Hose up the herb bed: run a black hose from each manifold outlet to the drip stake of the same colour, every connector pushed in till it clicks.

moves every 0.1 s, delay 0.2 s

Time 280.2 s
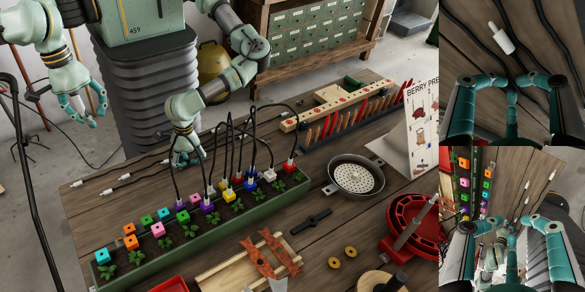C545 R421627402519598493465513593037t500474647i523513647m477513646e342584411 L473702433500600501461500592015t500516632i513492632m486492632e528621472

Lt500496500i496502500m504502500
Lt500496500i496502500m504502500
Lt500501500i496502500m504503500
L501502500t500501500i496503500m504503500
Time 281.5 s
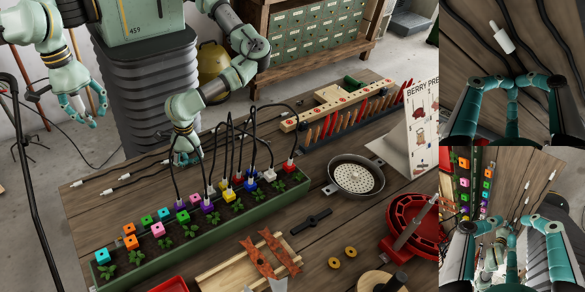C545 R422627402519598493465513593037t500474647i523513647m477513646e342584411 L473701432500600500461500592002t500515633i505498633m494498634e528621472

hold
Lm511506492
hold
hold
R501499501500498500500 L501499502
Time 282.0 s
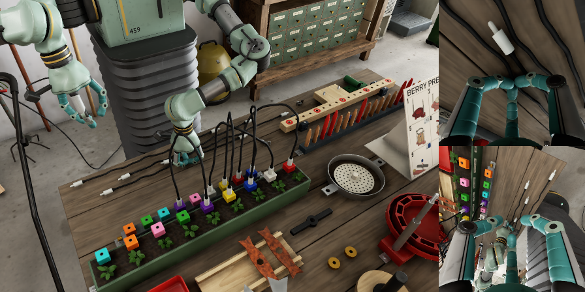C545 R421627402519598493465513593037t500474647i523513647m477513646e342584411 L473702433500600500461500592001t500514633i505498633m494497633e527621472

R501499501500495501500 L501495502
R501499501500491501500 L501488501
R500498501500487502500 L501478501
R500498502500485502500 L500465500
R500498502500484502500 L500454500
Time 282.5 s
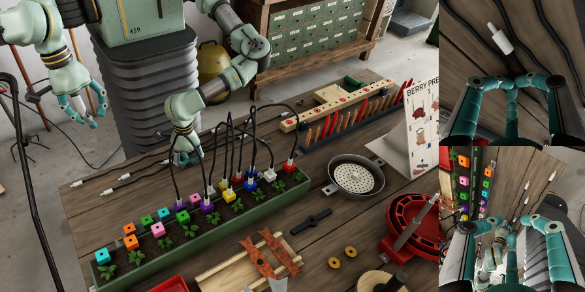C545 R422627402519598495460513591037t500474647i523513647m477513646e342584411 L473700433500600501461500592001t500514633i505498633m494497633e528619472

R500498502500484502500 L501446499
R501498501501485501500 L501441498e507464496
R501498501501485501500 L501438498
R501499501501486501500 L501438498
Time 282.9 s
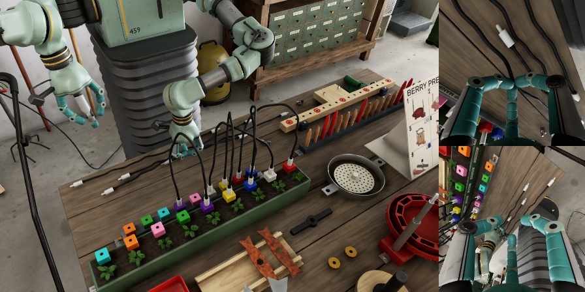C545 R421627402517598498445512582037t500474647i523513647m477513646e343583410 L473687432500600500461500592001t500514633i505498633m494497633e530609470

R500499501500489501500 L501437499
R500499502500493501500 L501437499
R500498502499496501500 L501437499
R501498502500497501500 L501437498500499501500
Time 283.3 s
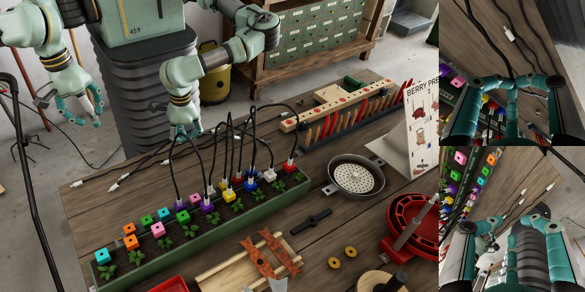C545 R422627402516599501433510574037t500474647i523513647m477513646e344583410 L474668431500600500461500592001t500514633i505498633m494497633e532596469

R501498502500495501500 L501438498499497503500e503466504
R501499501500491501500 L501438498498494505500e506471507
R501499501500486501500 L502438498497492507500
R501499501500483502500 L502438498496490508500
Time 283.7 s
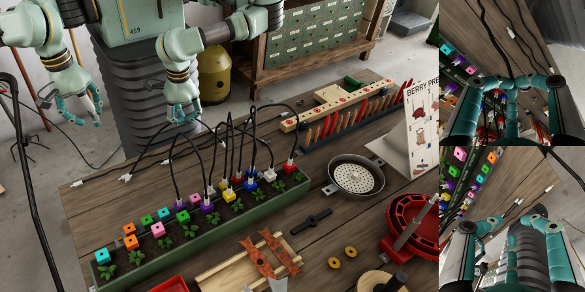C545 R422627402516599502431510571037t500474647i523513647m477513646e344582410 L474651430500600500460500592001t500514633i505498633m494497633e532586470

R501499502500483502500 L503438498496489509500
R502500503500484502500 L502438498496489509500
R504502504500487501500 L502441498496489509500
R505503504500489501500 L501448498496491508500
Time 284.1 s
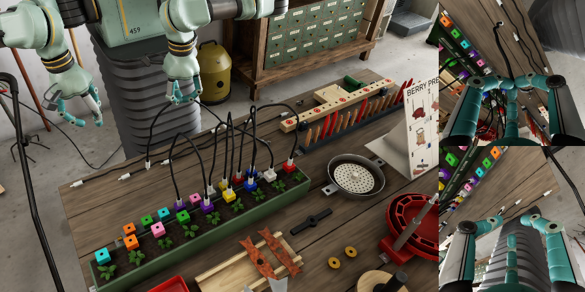C545 R422627402513599505419508558037t500474647i523513647m477513646e346581409 L474630429491599495450500587001t500514633i505498633m494497633e536576474

R505504504500490501500 L501462500497493506500
R505504504500491501500 L501477500498496504500
R504503504500492501500 L501489501
R504502503500494501500
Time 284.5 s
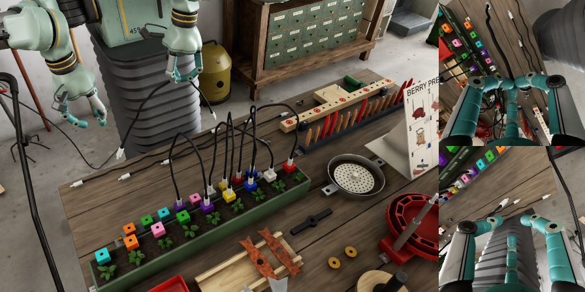C545 R423628403511599506413507548037t500474647i523513647m477513646e347581408 L474615428484598490443499582001t500514633i505498633m494497633e537571477

hold
hold
hold
hold
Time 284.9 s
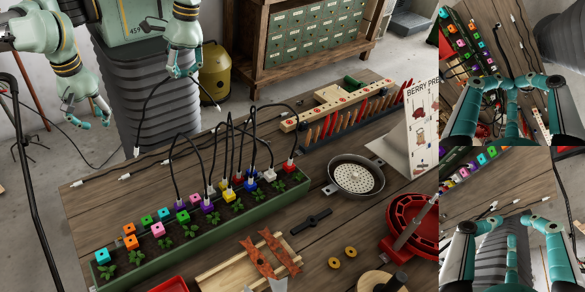C545 R424629403510599507409506541037t500474647i523513647m477513646e349581408 L474613427482598490441498581001t500514633i505498633m494497633e538570478

hold
hold
hold
hold
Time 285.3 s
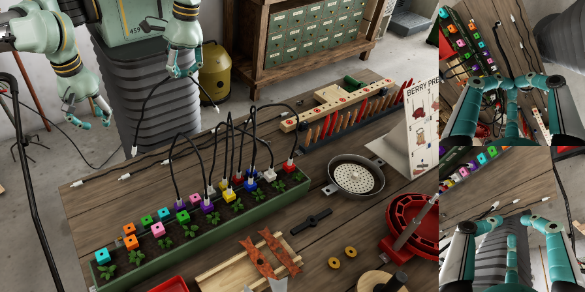C545 R424629403510599507409506541037t500474647i523513647m477513646e349581408 L474613428482598490441498581001t500514633i505498633m494497633e538570478

hold
hold
hold
hold
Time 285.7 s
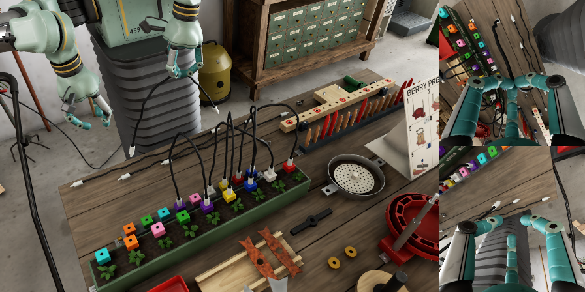C545 R424629403510599507409506541037t500474647i523513647m477513646e349581408 L474613428482598490441498581001t500514633i505498633m494497633e538570478

hold
hold
hold
hold
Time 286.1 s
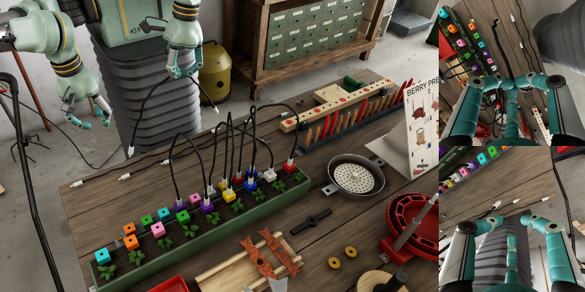C545 R424629403510599507409506541037t500474647i523513647m477513646e349581408 L474613428482598490441498581001t500514633i505498633m494497633e538570478

R506504503500501499500e504501498
R512511504500502498500e508504496
R523522506500504497500
R531531507500505496500
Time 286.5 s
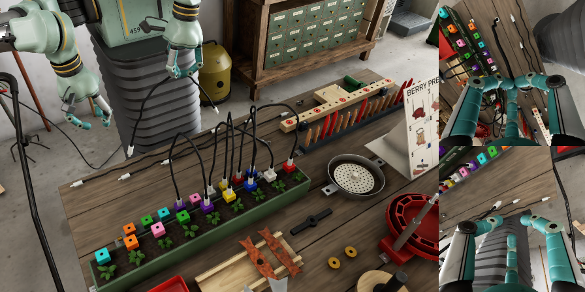C545 R424629403510599507409506541037t500474647i523513647m477513646e349581408 L474613428482598490441498581001t500514633i505498633m494497633e538570478

R533536508499505496500
R530537508499504497500
R522530507499503498500
R514522506
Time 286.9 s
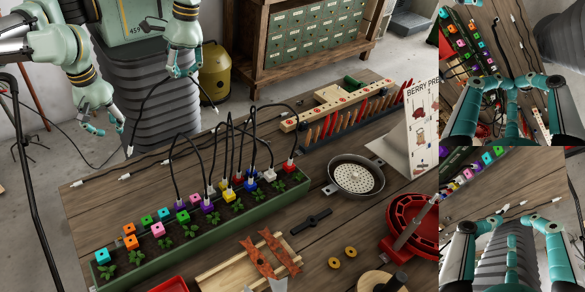C545 R433639405514599506412510546037t500474647i523513647m477513646e356587404 L474613427482598490441498581001t500514633i505498633m494497633e538570478

R507512505
hold
hold
R500500501
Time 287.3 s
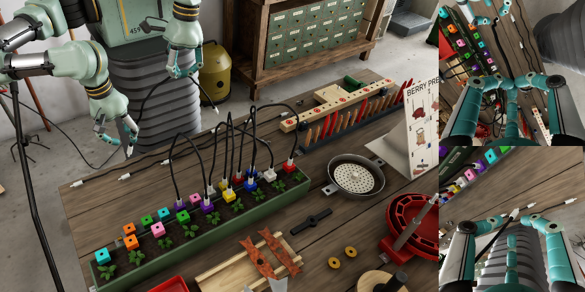C545 R438646406515599506413511548037t500474647i523513647m477513646e359591403 L474613428482598490441498581001t500514633i505498633m494497633e538570478

R500499501
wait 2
R501504501
R501510501
R502518502500500501500
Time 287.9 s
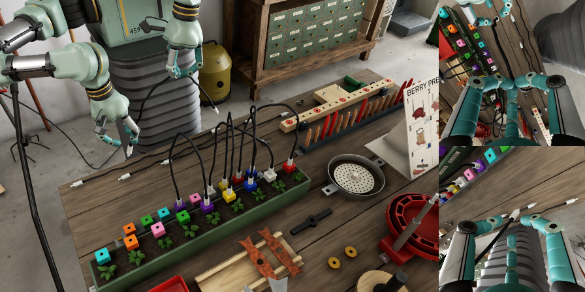C545 R438647406516599506413511548037t500474647i523513647m477513646e358591403 L474613427482598490441498581001t500514633i505498633m494497633e538570478

R503523502499500501500
R503522502
R503517502
R502509502
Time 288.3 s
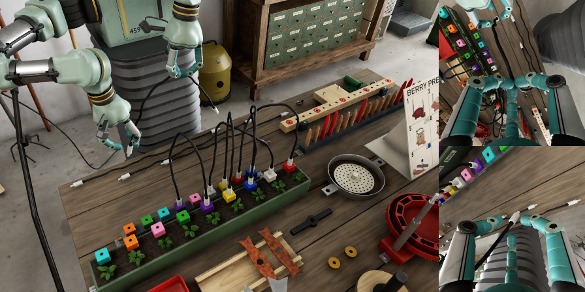C545 R438653406515599505413510548037t500474647i523513647m477513646e360594403 L474613428482598490441498581001t500514633i505498633m494497633e538570478

R501504502
hold
Rt500504500i496498500m503498500
Rt500512500i490494500m510494500
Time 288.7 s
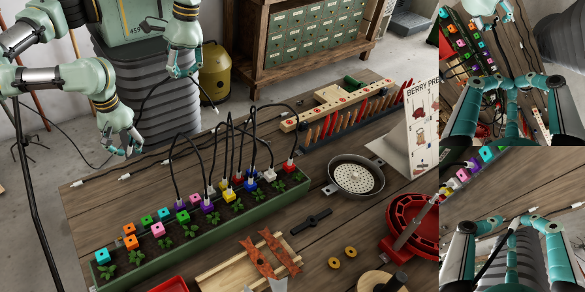C545 R439656406515599505413511547037t500474647i523513647m477513646e360596403 L474613428482598490441498581001t500514633i505498633m494497633e538570478

hold
Rt500504499i495497498m504498499
Rt500513493i483490490m516491491
Rt500503499i496498499m503498499
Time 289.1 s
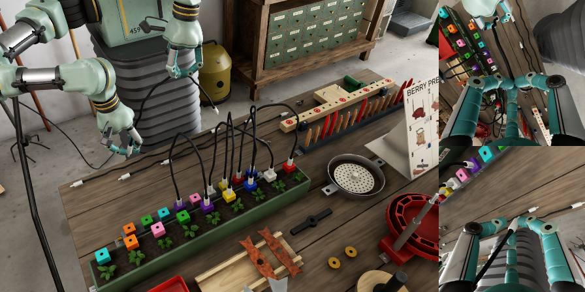C545 R439656406515599505413511547020t500483647i516509647m484509647e360596403 L474613428482598490441498581001t500514633i505498633m494497633e538570478

Rt500512495i486492493m514492493
Rt500522487i475486481m526485481
Rt500527482i469482472m532481472
hold
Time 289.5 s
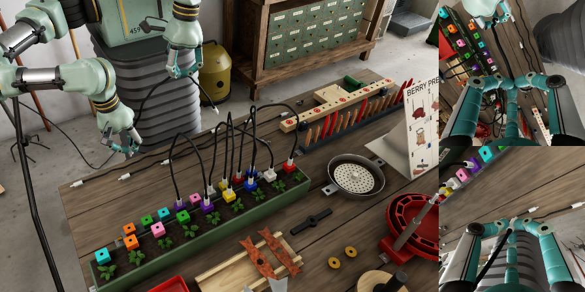C545 R439656406515599505413511547009t500487645i510506645m488507645e360596403 L474613428482598490441498581001t500514633i505498633m494497633e538570478

hold
hold
R504497494501501499500 L499499497500497502500
R507496485502502498500 L498499491500493504500
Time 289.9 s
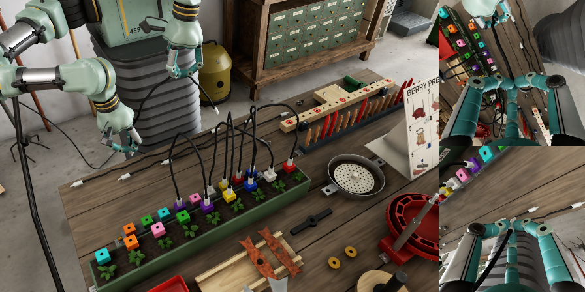C545 R439656406515599505413511547007t500488645i509505644m489507644e360596403 L474613428482598490441498581001t500514633i505498633m494497633e538570478

R513494472504503496500 L496500482500488508500
R517492461505504494500 L495500474500484511500e495521490
R521491454505504492500 L493500469500481513500
R522491450505505491500 L493500467499480514500
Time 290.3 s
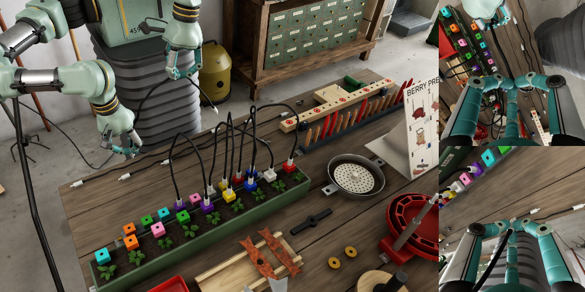C545 R441656401517598507414511549007t500488645i509505644m489507644e361596402 L473613424479597488436495576001t500514633i505498633m494497633e537573476

R523490450505505491500 L492500467499479514500
R523490450505505492500 L493501469500479514500
R526492452504504494500 L495502474501479512500
R530494453503502496500m530480472 L497504480503480510500
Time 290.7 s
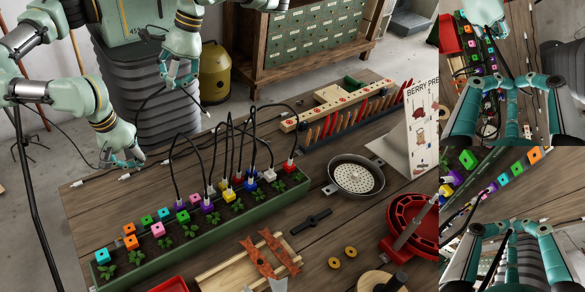C545 R449653386526596512418516555007t500488645i509505644m489507644e367597401 L471613413468593482422485561001t500514633i505498633m494497633e535580473

R535496455501501497500 L500506486505481508500
R538498457 L502507490506481507500
R542501466 L503508492507481506500
R544505476 L503509494507481506500
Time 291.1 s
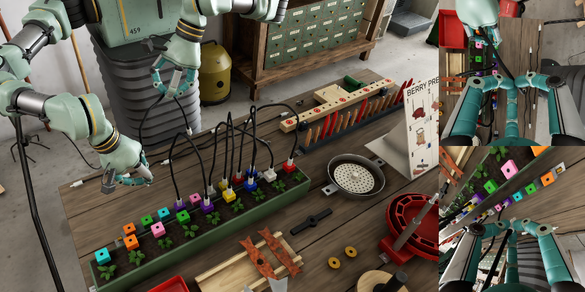C545 R458652370531594515420517557007t500488645i509505644m489507644e382597399 L470615406462590478413474542001t500514633i505498633m494497633e534584471

R544511489 L503509494507482505500
R539516499 L503508494507482505500
R528522504 L503508494507482505500
R516524505 L502508494507481506500
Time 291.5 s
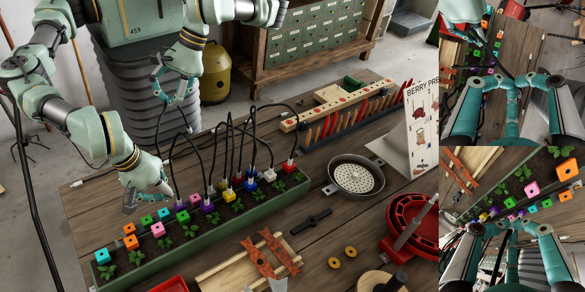C545 R472654362532594515420518557007t500488645i509505644m489507644e400597400 L471618403461589478409466522001t500514633i505498633m494497633e533587471

R507522503 L502508494507481506500
R502517503 L502508494507482506500e496515496
R500511502 L503508494507484505500
R500506502 L503507496506486504500
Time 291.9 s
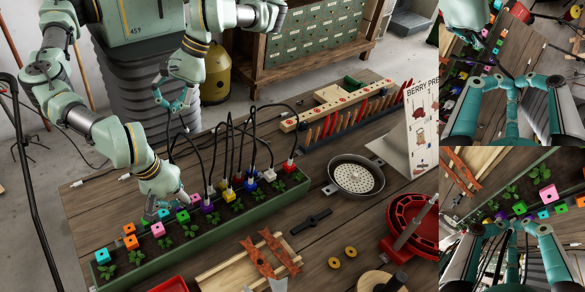C545 R477660363531594515420518557007t500488645i509505644m489507644e404601401 L471620401460589477408460503001t500514633i505498633m494497633e533590470

R500502502m530479473 L502504498504490503500
hold
hold
L500499501500499500500
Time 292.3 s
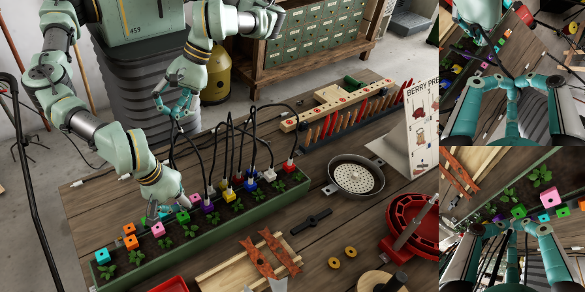C545 R478664363532594514420518557007t500488645i509505644m489507644e405602401 L472623399460588476412456484001t500514633i505498633m494497633e532593469

hold
hold
hold
hold
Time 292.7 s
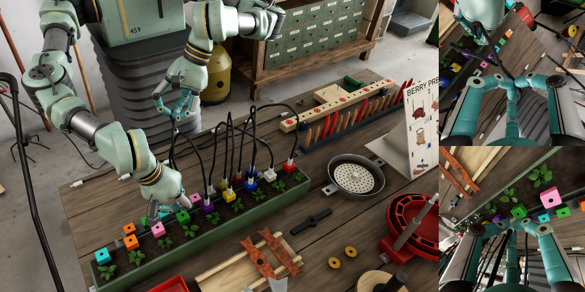C545 R478664363532594514420518557007t500488645i508505644m489507644e405603401 L472623399460588476412455483001t500514633i505498633m494497633e532593469

hold
R499498503
hold
hold
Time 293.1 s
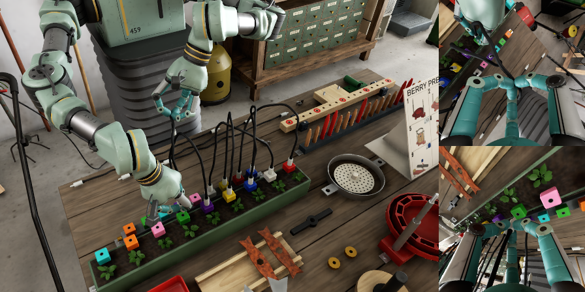C545 R478664363532594514420518557007t500488645i508505644m489507644e405603401 L472623399460588476412455483001t500514633i505498633m494497633e532593469

R499498503
hold
hold
hold
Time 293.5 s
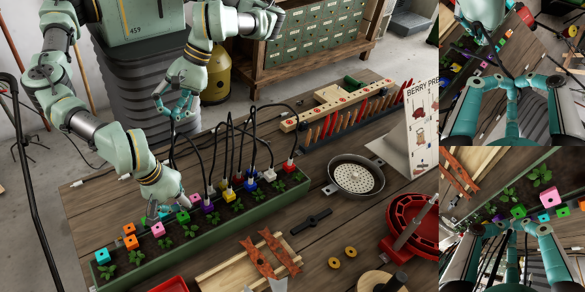C545 R477664363532594514420518557007t500488645i508505644m489507644e404602401 L472623399460588476412455483001t500514633i505498633m494497633e532593469

R500499502499500502500
R500500502498501504500
R500502503498501505500
R500504503498501505500
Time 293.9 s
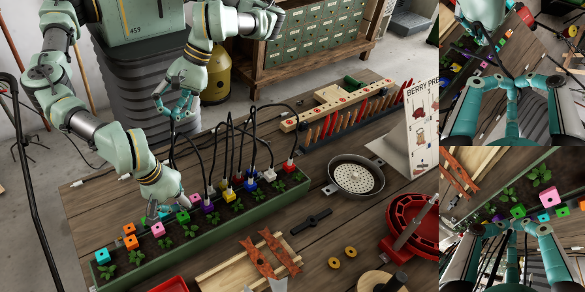C545 R477664363531594514420518557007t500488645i508505644m489507644e404602401 L472623399460588476412455483001t500514633i505498633m494497633e532593469

R500505503498500503500
R500506503
R499507502
R499508502
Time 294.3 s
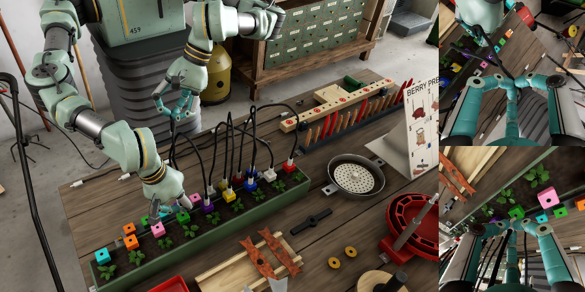C545 R477666363527596512420515557007t500488645i508505644m489507644e406602401 L472623399460588476412455483001t500514633i505498633m494497633e532593469

R499507502
R500505503
R500503503t499526482i471484474m530478472
hold
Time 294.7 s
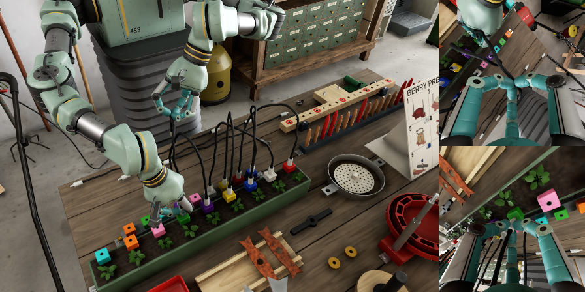C545 R477668363527596511420516557007t500488645i508505644m489507644e407604401 L472623399460588476412455483001t500514633i505498633m494497633e532593469

hold
hold
hold
L500502502
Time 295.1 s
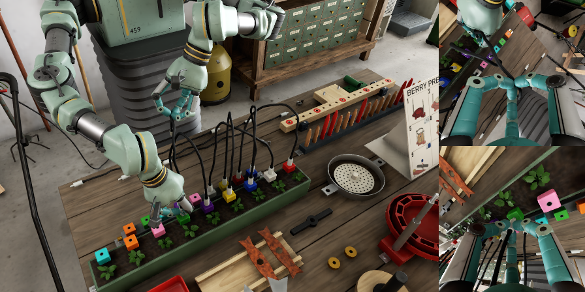C545 R477668363527596511420516557007t500488645i508505644m488506644e407604401 L472623399460588476412455483001t500514633i505498633m494497633e532593469

R500502503 L500506502
R500504503 L501508502
R500506503 L501507501
R500509503 L501504501
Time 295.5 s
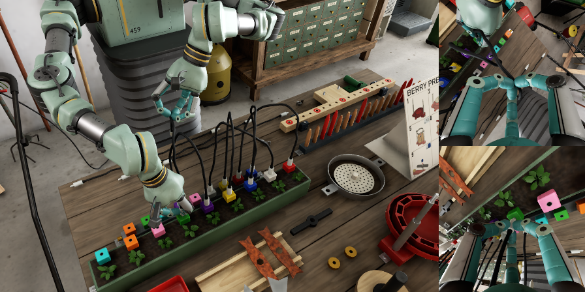C545 R477668363527596511420516557007t500488645i508505644m488506644e407604401 L472625399460588476412455483001t500514633i505498633m494497633e532594469

R500511504t499526482i472483475m531479472
R500513504
R499515505t499526483i473483476m531480473
R500516505t499526483
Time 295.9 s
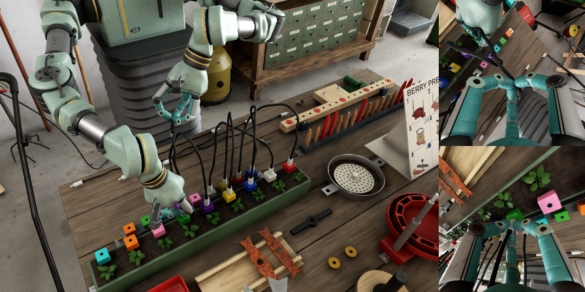C545 R477670363527596511420516557007t500488644i508505643m488506644e407605402 L472626399460588476412455483001t500514633i505498633m494497633e532595470

R500517504i471483474m532483473
R500515504
hold
hold
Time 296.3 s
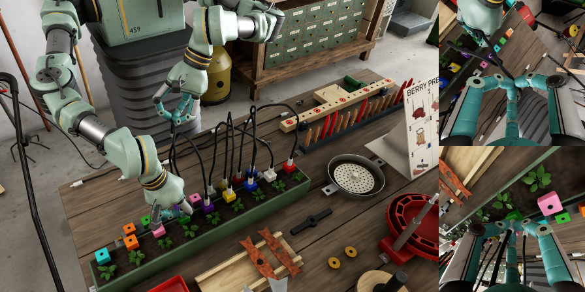C545 R477671363527596511420517557007t500488644i508505643m488506644e407606402 L472626399460588476412455483001t500514633i505498633m494497633e532595469

hold
hold
hold
L501500500
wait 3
R500510504
R500507504
R500504504
R500502503
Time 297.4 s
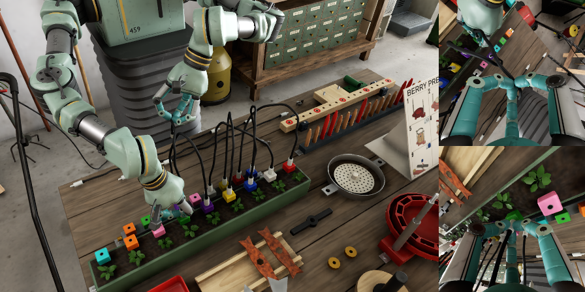C545 R477671363527596511420516557007t500488644i508505643m488506644e407605402 L472626399460588476412455483001t500514633i505498633m494497633e532596469

R500499503
R500498503
R500497503
hold
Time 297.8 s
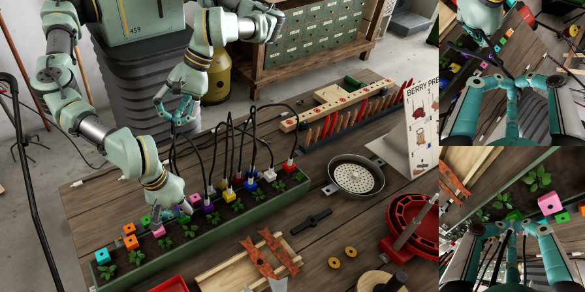C545 R477671363527596511420516557007t500488644i508506644m488507644e407605402 L472627399460588476412455483001t500514633i505498633m494497633e532596470

R500497503
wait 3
Rt500520488i477486481m525485482
Rt500507497i491495495m509494495
Rt500499500i501500500m499500500
Rt500498500i502501500m499501500
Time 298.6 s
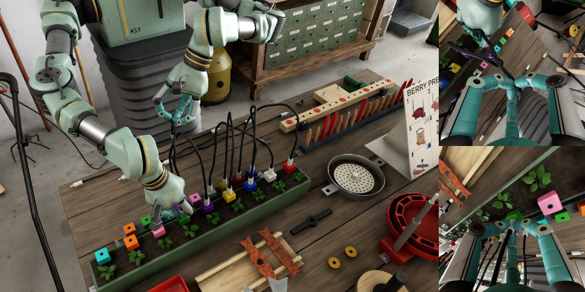C545 R477671363526596511420515557007t500488645i508506644m488507645e407605402 L472627399460588476412455483001t500514633i505498633m494497633e532595470

Rt500497499i502501499m498501499
Rt500497499i503502499m497502499
Rt500492501i509505501m493504501
Ri509505502m494503502
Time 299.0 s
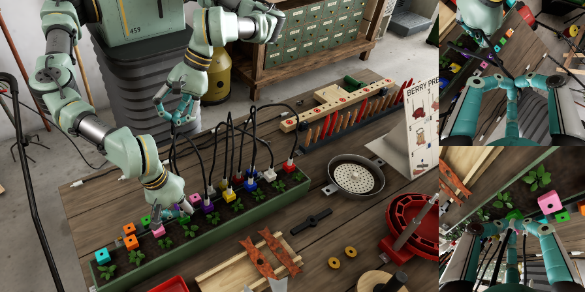C545 R477670363527596512420515557014t500485645i511507644m486508645e407605402 L472627399460588476412455483001t500514633i505498633m494497633e532595470

Rt500494502
Rm498501501
R499497502i502500501
R498493502i501500501
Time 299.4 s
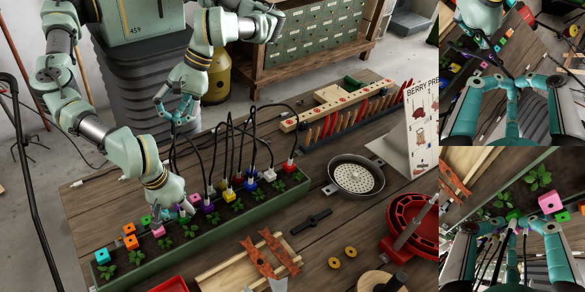C545 R477670363527596511420515557030t500477647i520512646m480511646e407605402 L472627399460588476412455483001t500514633i505498633m494497633e532595470

R497487501t500497500i503501501m497502501
R491478499i502501500m497502500
R485470496501501501500m498501500
R474465491
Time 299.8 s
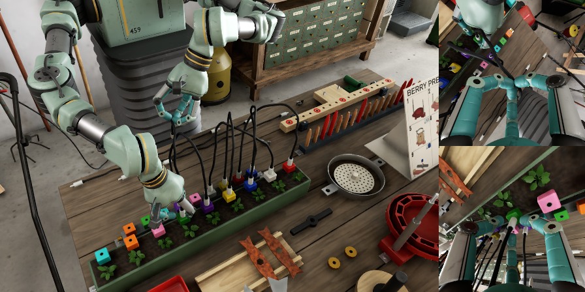C545 R477668363527596511419515557035t500474647i522513647m478513647e406603401 L472627399460588476412455483001t500514633i505498633m494497633e532595470

R465464488502502502500
R455464487503502502500 L499498501501498501500
R449465490504503503500 L499498501502495501500
R444469498505504503500 L497498500505490503500
